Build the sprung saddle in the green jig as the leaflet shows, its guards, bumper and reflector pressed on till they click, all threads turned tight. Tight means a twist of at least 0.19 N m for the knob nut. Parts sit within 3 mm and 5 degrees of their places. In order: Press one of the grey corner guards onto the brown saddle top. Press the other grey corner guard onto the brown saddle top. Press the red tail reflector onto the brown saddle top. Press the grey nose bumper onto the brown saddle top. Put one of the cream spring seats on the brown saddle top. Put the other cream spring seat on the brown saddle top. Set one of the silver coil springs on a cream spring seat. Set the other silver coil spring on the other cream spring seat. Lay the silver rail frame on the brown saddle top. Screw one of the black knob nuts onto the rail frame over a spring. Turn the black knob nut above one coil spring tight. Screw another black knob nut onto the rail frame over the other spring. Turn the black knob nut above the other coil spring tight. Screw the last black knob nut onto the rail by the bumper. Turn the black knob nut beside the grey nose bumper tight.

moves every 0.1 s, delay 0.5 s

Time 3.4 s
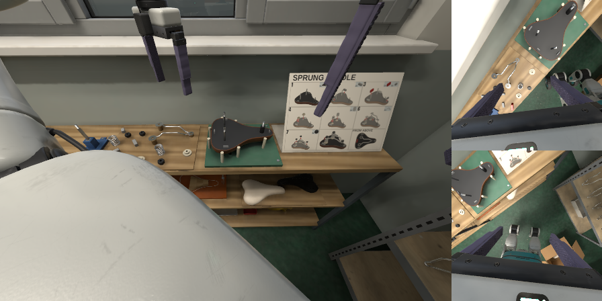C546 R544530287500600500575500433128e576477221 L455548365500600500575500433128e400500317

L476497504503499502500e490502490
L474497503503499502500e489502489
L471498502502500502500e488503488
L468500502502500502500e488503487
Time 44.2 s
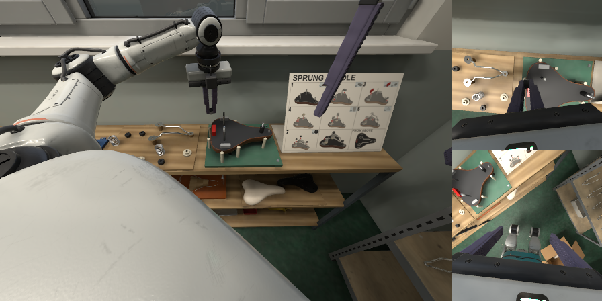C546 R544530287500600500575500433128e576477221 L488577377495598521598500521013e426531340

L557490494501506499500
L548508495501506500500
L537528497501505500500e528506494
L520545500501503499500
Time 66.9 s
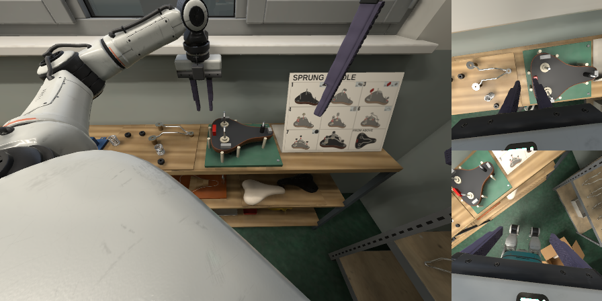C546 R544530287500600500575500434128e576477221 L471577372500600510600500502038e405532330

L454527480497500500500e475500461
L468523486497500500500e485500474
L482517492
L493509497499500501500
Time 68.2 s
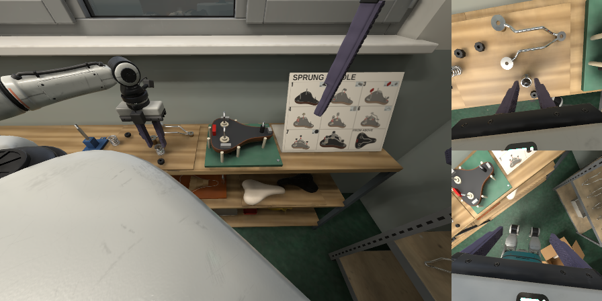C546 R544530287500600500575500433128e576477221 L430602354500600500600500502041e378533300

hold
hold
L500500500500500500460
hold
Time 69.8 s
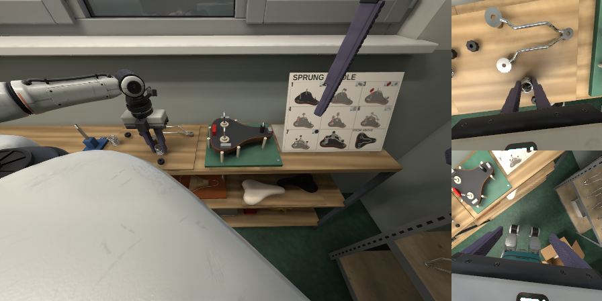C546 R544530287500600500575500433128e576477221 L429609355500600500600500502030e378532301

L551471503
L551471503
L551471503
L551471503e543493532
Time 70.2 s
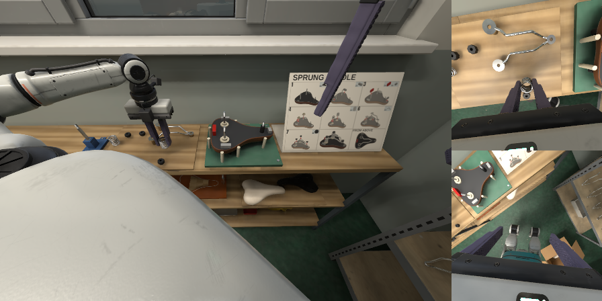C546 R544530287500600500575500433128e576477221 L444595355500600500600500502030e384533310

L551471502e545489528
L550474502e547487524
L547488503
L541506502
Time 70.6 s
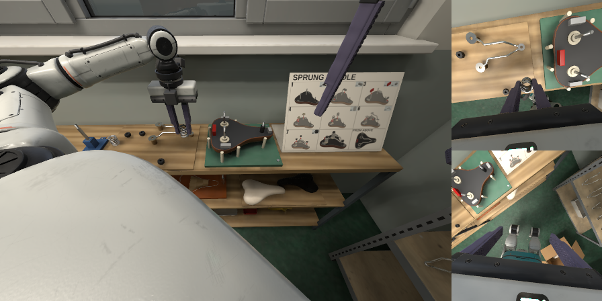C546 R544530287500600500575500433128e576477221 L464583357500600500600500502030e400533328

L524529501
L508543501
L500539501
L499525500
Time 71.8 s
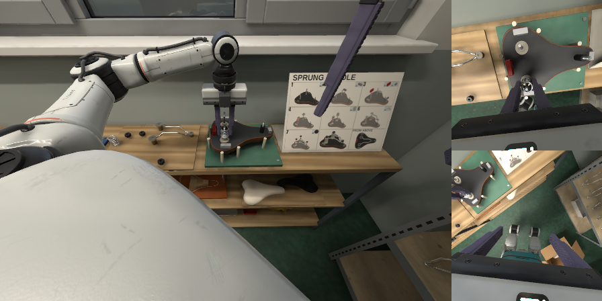C546 R544530287500600500575500433128e576477221 L495590358500600500600500502030e423534340

L500503499
L500505499
L500506500
L500506500
L500506500
hold
L500501500
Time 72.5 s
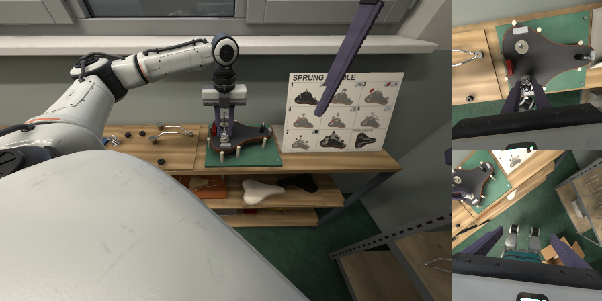C546 R544530287500600500575500433128e576477221 L495591358500600500600500502030e423535340

hold
hold
L500501500500500500512
hold
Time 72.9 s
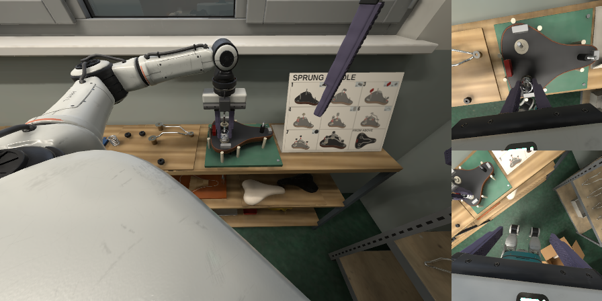C546 R544530287500600500575500433128e576477221 L495593358500600500600500502030e423536340

hold
hold
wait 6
L500491500
L500480500
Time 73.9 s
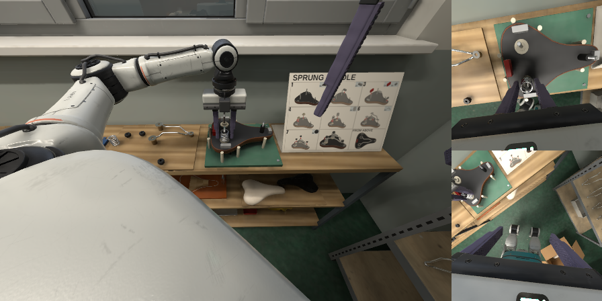C546 R544530287500600500575500433128e576477221 L495593358500600500600500502042e423536339

L499465500
L494457501
L475468502
L454486504
L444501505
L443509504
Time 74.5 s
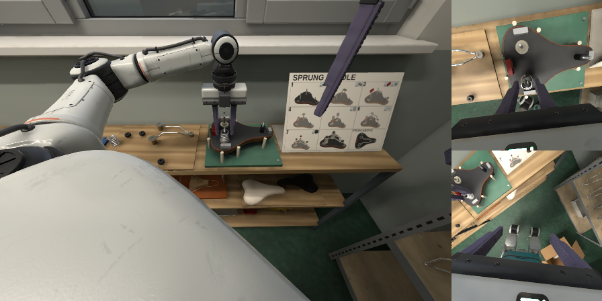C546 R544530287500600500575500433128e576477221 L495584358500600500600500502042e423533340

L443513504
L442513505
L442513505
L443512505
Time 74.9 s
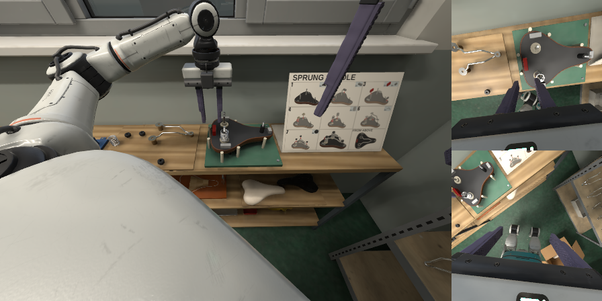C546 R544530287500600500575500433128e576477221 L478576360501600500600499502042e410532334

L443512504e472502468
L443513505e476503469
L443513505e479502470
L443512504e483501472
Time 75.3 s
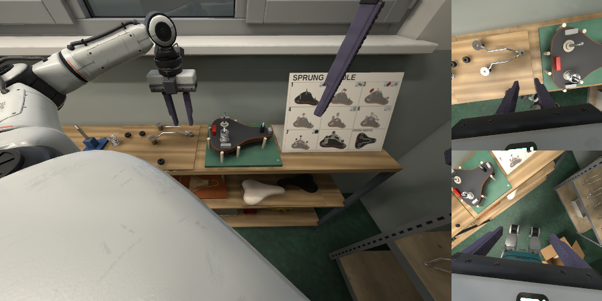C546 R544530287500600500575500433128e576477221 L452582362501600500600499502042e392533320

L442512504
L442513505
L443513505
L443513505
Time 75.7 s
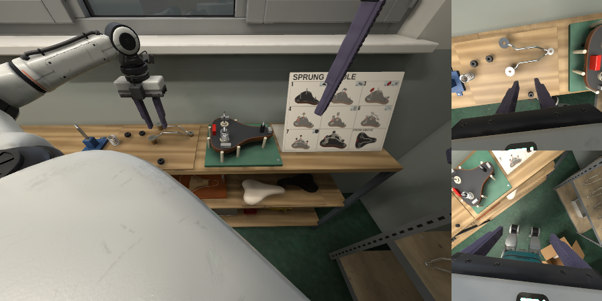C546 R544530287500600500575500434128e576477221 L426588364501600500600499502042e381534305

L445513505e496502491
L450514504e497504495
L465514503
L481512502
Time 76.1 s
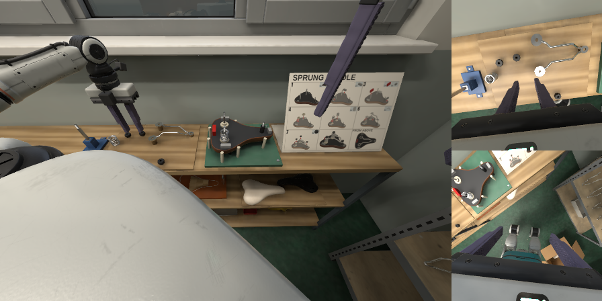C546 R544530287500600500575500433128e576477221 L400594366501600500600499502042e376534295

L492507501
hold
hold
hold
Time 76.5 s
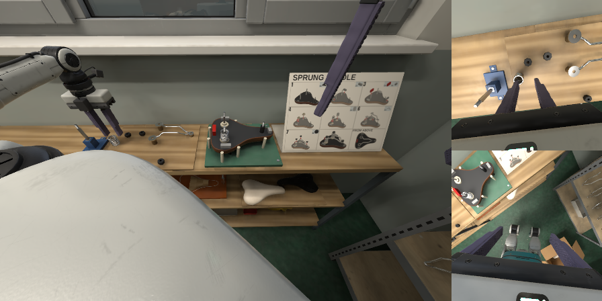C546 R544530287500600500575500433128e576477221 L379600367501600500600499502042e375535292

hold
L499501503
L498504504
L499509503
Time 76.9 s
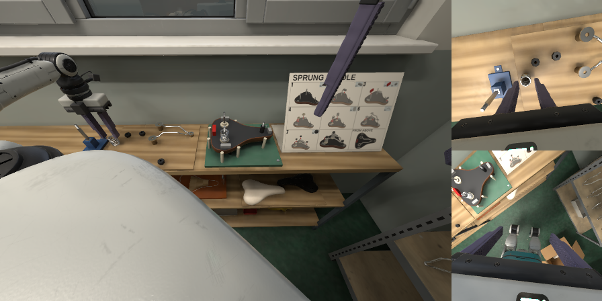C546 R544530287500600500575500433128e576477221 L377602367500600500600500502042e375535292

L500514501
L500516500
L500515500
L500508500
L500502500
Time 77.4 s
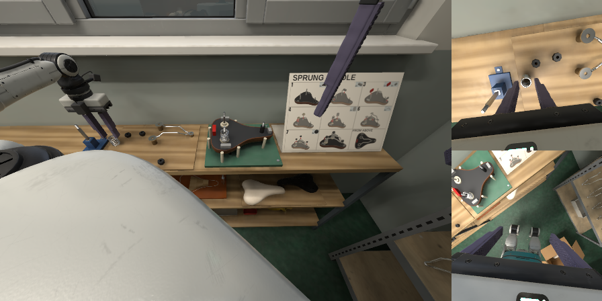C546 R544530287500600500575500433128e576477221 L376603368500600500600500502042e375535293

hold
L499500500500501500460
L499500500500501500460
L500500500500500500460
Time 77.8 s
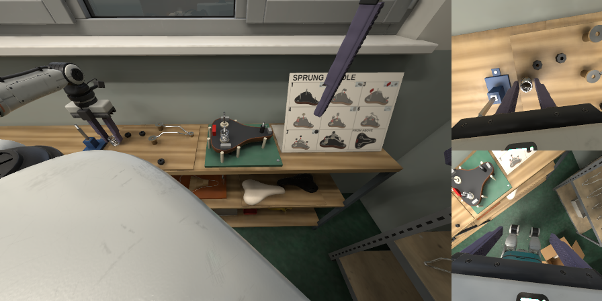C546 R544530287500600500575500433128e576477221 L376609369500600500600500502042e375535294

L500500500500500500462
L500500500
hold
hold
hold
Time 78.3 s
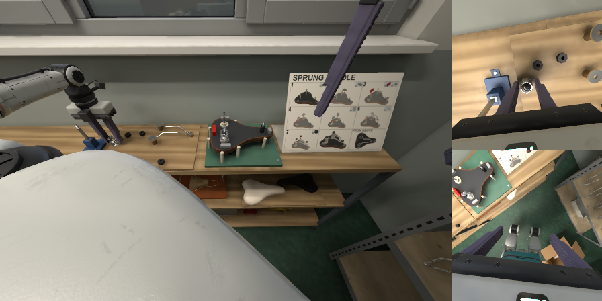C546 R544530287500600500575500433128e576477221 L376610369500600500600500501031e375535294

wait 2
L504491500
L511482501
L527476502
L545474503
L555477504
L559480504
L560481504e511502524
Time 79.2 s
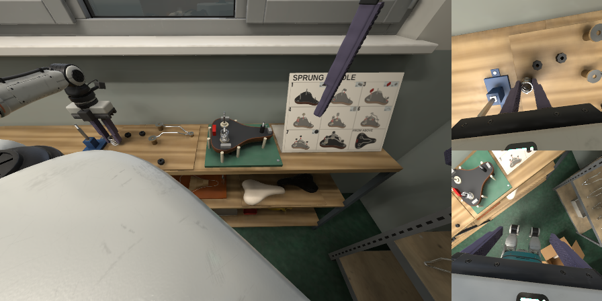C546 R544530287500600500575500433128e576477221 L378607369500600500600500501030e375535294

L560481504e515503527
L560481505e518501530
L560482504
L560481504
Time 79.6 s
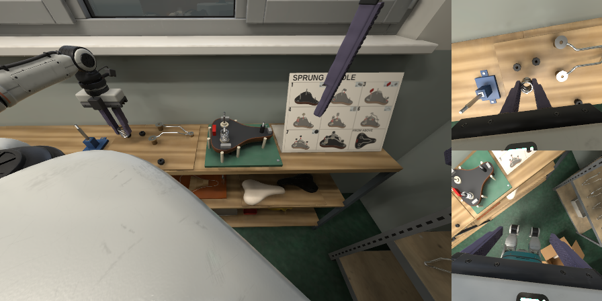C546 R544530287500600500575500433128e576477221 L401595370499600500600501501030e377533299

L560481505
L560481505
L559481504
L559481504
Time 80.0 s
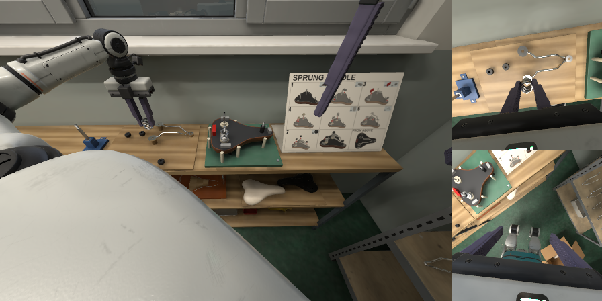C546 R544530287500600500575500433128e576477221 L425588372499600500600501501030e385534312

L560481505
L560481505e547489524
L559484506e549487520
L555495512e549492516
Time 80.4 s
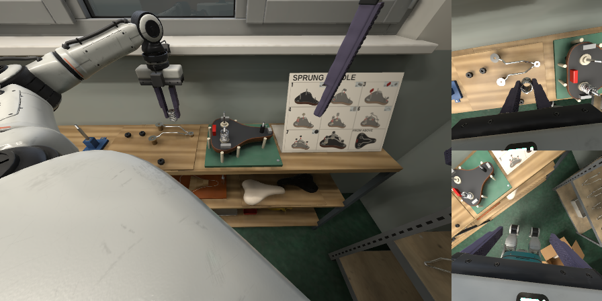C546 R544530287500600500575500433128e576477221 L455578374500600500600500501030e401533328

L547510517e543498511
L527532514
L508547508
L499543504
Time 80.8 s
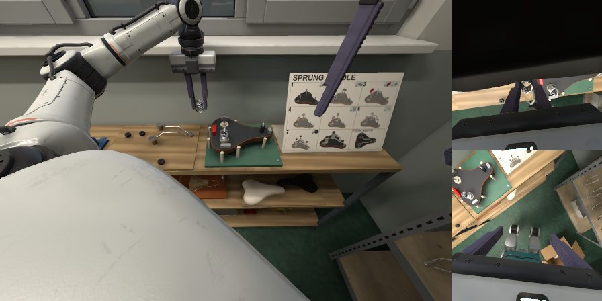C546 R544530287500600500575500433128e576477221 L478571376500600499600500501030e422528339

L498528501
L499513500
L499504500
hold
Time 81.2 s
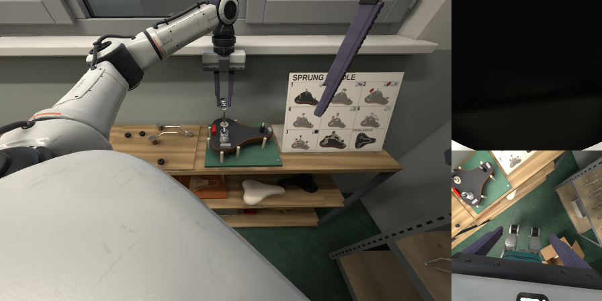C546 R544530287500600500575500433128e576477221 L495579382499600499600501501030e434531342

hold
hold
hold
hold
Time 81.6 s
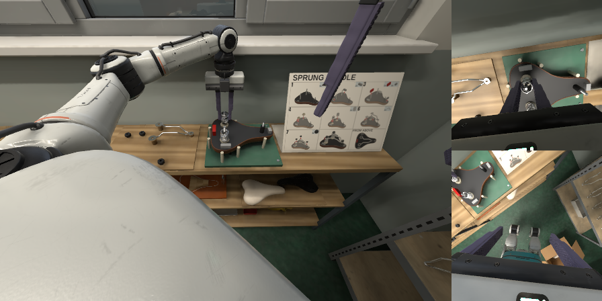C546 R544530287500600500575500433128e576477221 L495590382500600500600500501030e432534342

L500501500499500500500
L499503500
L499505500
L500506500
L500507500
L500506500
L500503500
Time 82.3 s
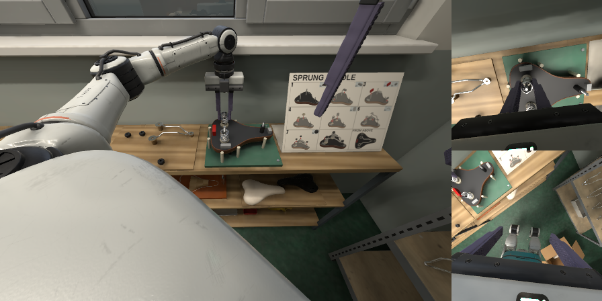C546 R544530287500600500575500433128e576477221 L495590382500600499600500501030e432535342

hold
hold
L500501500500500500512
hold
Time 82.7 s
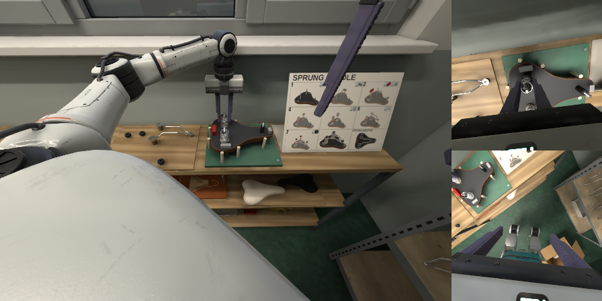C546 R544530287500600500575500433128e576477221 L494593382500600499600500501030e432536342

hold
hold
hold
hold
hold
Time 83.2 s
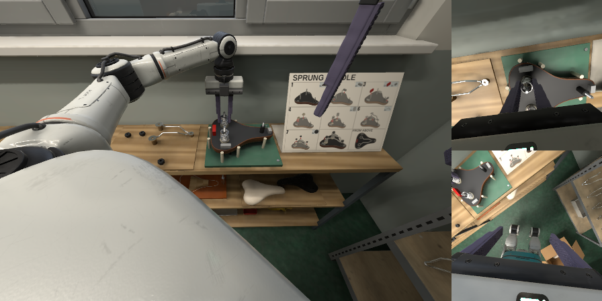C546 R544530287500600500575500433128e576477221 L494593382500600499600500501032e432536342

hold
L500491500
L500481500
L500466497500504500500
L496458493500510501504e502483500
L482470491500522501500e485488496
L465490491500534500508e468498492
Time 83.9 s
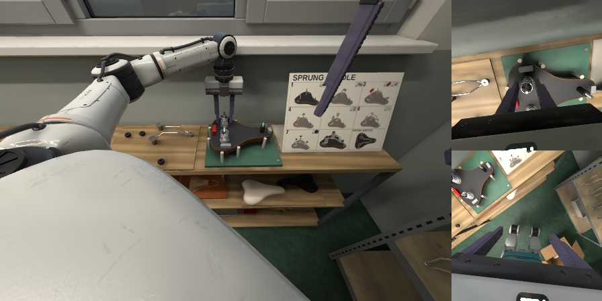C546 R544530287500600500575500433128e576477221 L494592382500600499600500501042e432535342

L452508496500538500500e460505489
L447519501499536501503e459508485
L446523504500535501500
L446524504500535501503
